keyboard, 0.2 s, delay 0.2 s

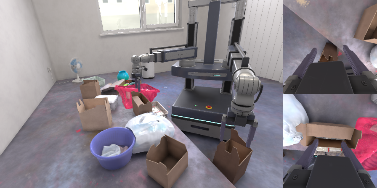R -61 432 1132, -1 100 0, -31 0 95, 70. L 344 432 468, 0 100 0, -89 0 45, 80. Camera 706, -3 39 92, 100 7 0

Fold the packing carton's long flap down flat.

esc
